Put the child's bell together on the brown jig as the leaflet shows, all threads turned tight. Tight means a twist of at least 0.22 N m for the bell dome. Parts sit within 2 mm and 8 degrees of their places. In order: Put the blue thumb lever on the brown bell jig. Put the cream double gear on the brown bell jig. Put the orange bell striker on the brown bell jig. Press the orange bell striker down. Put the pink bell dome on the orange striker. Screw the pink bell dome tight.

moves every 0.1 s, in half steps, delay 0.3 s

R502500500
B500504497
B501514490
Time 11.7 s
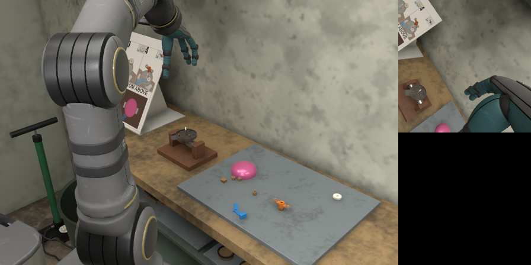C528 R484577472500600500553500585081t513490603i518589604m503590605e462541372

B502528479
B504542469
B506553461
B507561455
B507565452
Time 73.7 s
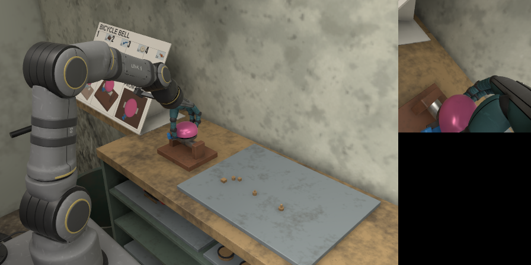C528 R484635509499600500560501580065t512502604i517579605m503580605e435559422

R504494502502384500500m500499500
R504494502504374502500t500501500
R504496502504368502500
R504496500502368502500
R502498500502368502500
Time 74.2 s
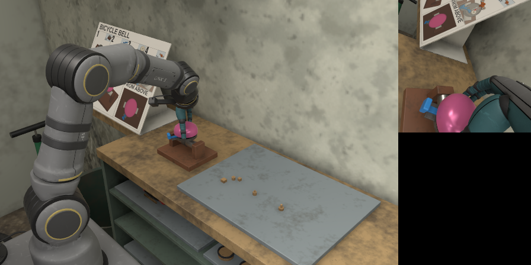C528 R484635508501600499489501599073t512497604i518582606m503582605e448562423

R502500500500368502500t500505500i500496500m501495500
R502500498500368502500i500490500
R502502498498406500500t500505500m500495500
R500502498498484500500t500498500i500496500m500495500
R500502498498560500500i500502500m500495500
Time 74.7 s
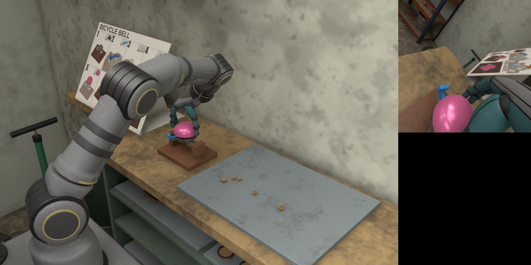C528 R485634509500600501409499542063t513501604i518576606m504578605e466577433

R502500496498610500500t500508500i500497500m500499500
R502498496500628500500t501517500i499491500m500497500
R502498498500632500500t501525499i499485500m500495500
R500498498500634500500t502523499m500493500
R500500498500634500500i499485499m500492499
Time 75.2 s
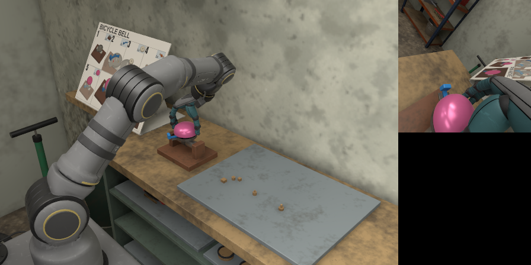C528 R485634509500600500430500572061t512501604i518575605m504575605e462571429

R500500498500630500500m500493499
R502500498500620500500
R502500498500612500500t502518500i499488500m500494500
R500500498502606500500t501506500i500495500m500497500e438488506
R500500500502602498500t500499500i500500501m500500501
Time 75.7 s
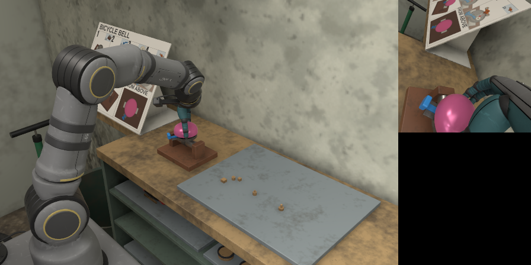C528 R485635508500600499515501599060t512503605i518575605m503575605e443560422

R500498500502580498500t499498500i500501500m500501500
R502498500500526498500t500497500i500501500m500501500
R502498498500468498500t500497500i500501500m500501500
R504500498500424500500t500496500i499503500m500503500
R502500498500404500500t500498500e544506489
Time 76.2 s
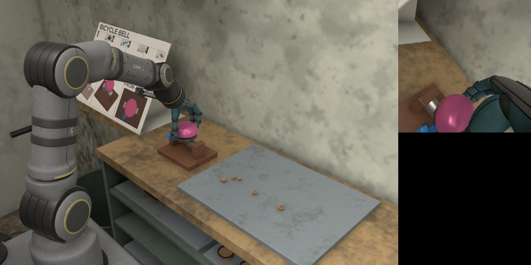C528 R484635509499600500567501574065t512500605i519578605m503577605e434559423

R504498502502396500500
R502496502502386500500
R502494502504378502500m500501500
R500496502504370502500t501500500
R502496502504368502500
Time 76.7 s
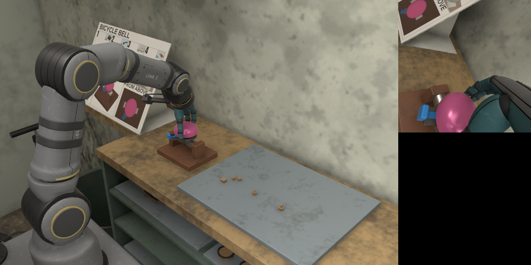C528 R485635508500600498514502599070t512498605i518581605m503580605e442560422

R502498500502368502500
R502500500500368502500t501502500i500497500m500497500
R502502498500368502500t500505500i500495500m500495500
R502502498500376500500i500495500
R502502498500410500500t500499500i500495500m500495500
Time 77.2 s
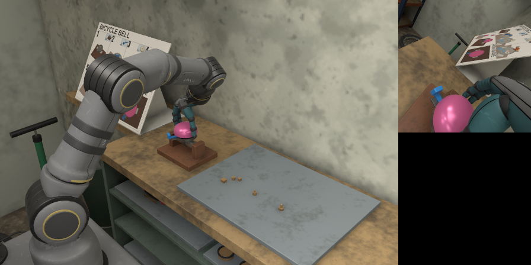C528 R485634509500600500430500571070t512498605i518580605m503581605e461571429

Rt500501500i500499500m500499500
R500500498498482500500t500508501i500495501m500498500
R502500496t501518500i500490500m500496499
Rt501523499i500485500m501493499
Rt501521499
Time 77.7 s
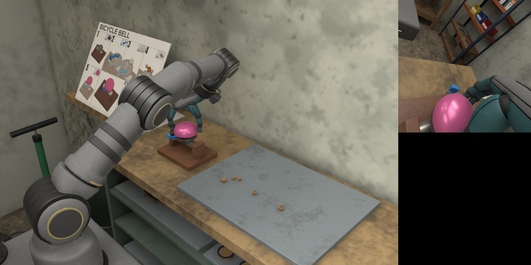C528 R485634509500600501402500520062t513501605i517576605m503576605e469584441

R500500498500522500500t501521499i500485500
R500498500500562500500
R500498498500600500500
R500498498500622500500
R500500498500630500500
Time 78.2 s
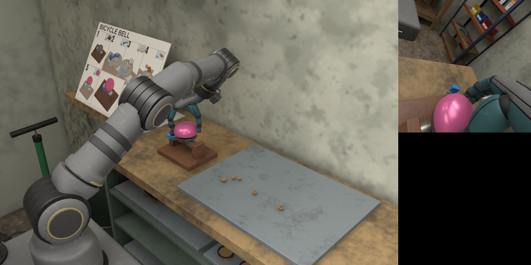C528 R485634509500600500407500537060t512503605i518575606m504575605e468582438

R500500498500632500500
R500500498500632500500t504521499m499493500
R500500498500632500500
R502500498500628500500
R500500498500620500500
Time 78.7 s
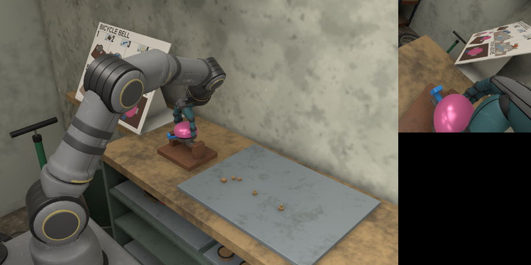C528 R485634509500600500472500596060t511503605i518575606m504575605e453565425

R500500498500612500500t503516500i500489500m500495500
R498500498500604500500t500505500i500496500m500498500e440490508
R498500500500600500500t499499500i500499500m500501500
R498500502500574498500t499498500i500501500
R500500500500520498500t500497500m500501500
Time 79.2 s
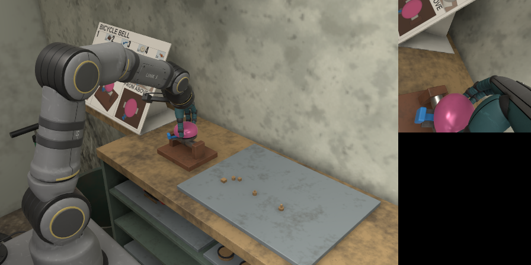C528 R485634508499600499551501586061t512503605i518577605m503576605e438559422

R502500498500462498500t500497500i500502500m500501500
R504500498500422498500m500501500e530502487
R502498500500404498500t500499500m500501500
R504496502502394500500
R502496502502384502500m500502500
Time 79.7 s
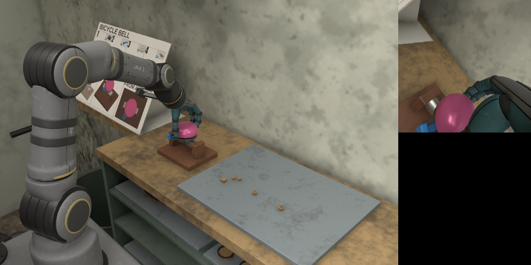C528 R484635508500600499548501588067t511499605i518580605m503579605e436559422

R500496504504376502500m500502500e589530515
R500496502504370502500t501499500
R502496502504368502500i500501500
R502498500502366502500
R502500500500368502500t501502500i500496500m500497500
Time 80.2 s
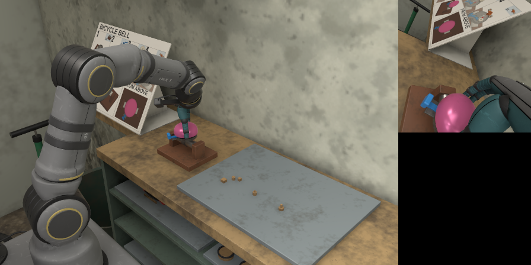C528 R484634509501600500468501595069t512499605i518580605m503581605e450563424

R502502498500368500500t501503500i500494500m500495500
R502502498500388500500t500503500
R502502498498460500500t500499500i500495500m500495500
R500500498498540500500i500499500m500495500
R500500496498600500500t500507501i500494501m500498500
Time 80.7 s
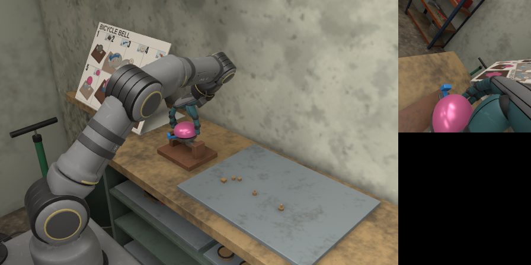C528 R485634509500600501406500534063t513500605i518576605m503577605e467579436

R502498496500624500500t500517500i499490500m500497499
R502500498500632502500t501523499i499485499m500495499
R502500498500634500500i499486499m500494499
R502500498500632500500i499485499m500493499
R502500498500630500500t502521499
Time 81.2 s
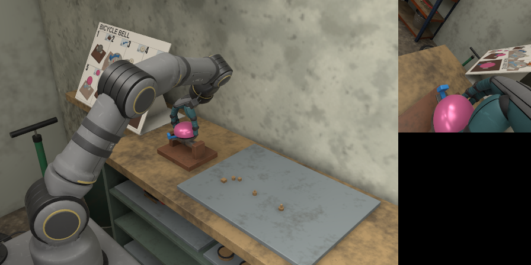C528 R484634509500600500449500586060t512502605i518574605m503574605e459569428

R502500498500622500500
R502500498500614500500t502519499
R502500498500606500500t501509500i499493500m500497500e436488504
R500500498500600500500t500499500i500499500m500499500
R500498498500592498500i500501500m500501500e455498519
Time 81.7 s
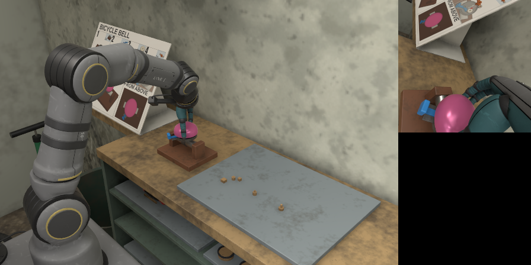C528 R485635509499600499526501596059t512503605i518575605m503575605e441560422

R502498498500542498500t500498500i500501500m500501500
R502500498500482498500t500497500i500501500m500501500
R504500498500432498500t500496500i500502500m500502500e526500487
R504500498500408498500t500498500i500502500m500503500
R504498500500400498500e556508492
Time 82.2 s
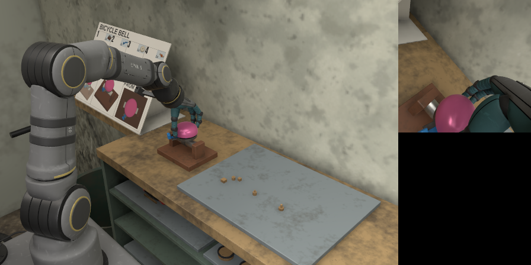C528 R484635509499600500566501575064t512501605i519578605m503577605e433559424

R502498502502390500500i500503500m500503500
R500496504502380500500
R500496502504370502500
R500496502502366502500i499500500
R502498500502366502500t500499500
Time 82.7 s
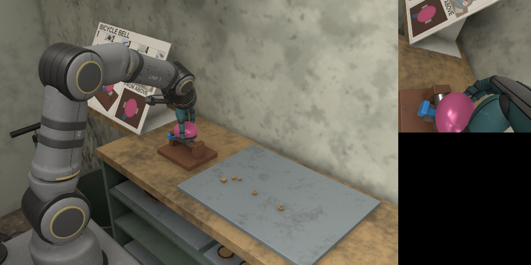C528 R485635508501600499494501600071t512498605i519582605m503581605e444561423

R502498500500366502500t501500500i499497501m501498501
R502500498500368502500t501504500i500493501m501494501
R502502498500370502500i500494500
R502502498500400502500t500504500
R502502498498440500500t500498500i500497500m500495500
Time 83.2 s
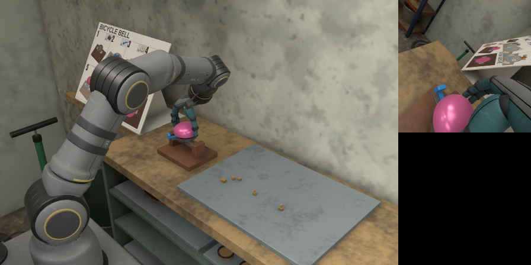C528 R485634509500600500415500553066t513500605i518578606m504578606e463573432

Rt500505500m500499499
Rt500513500i500491500m500497499
R502500498500498500500t501522499i500487500m500494499
R500500498i500486500m500493499
Rt501521498i500484499m500491499
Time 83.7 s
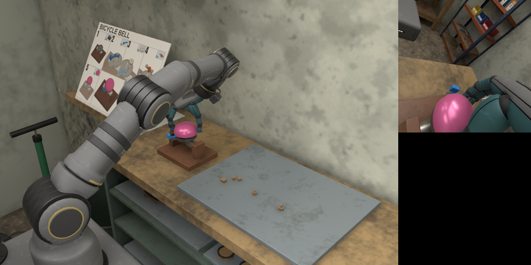C528 R485634509500600500402500521061t513502605i518576605m503576605e468584441

hold
R500500498500512500500
R500498498500550500500i500485500
R502498498500588500500
R502498498500618500500
R502498498500628500500
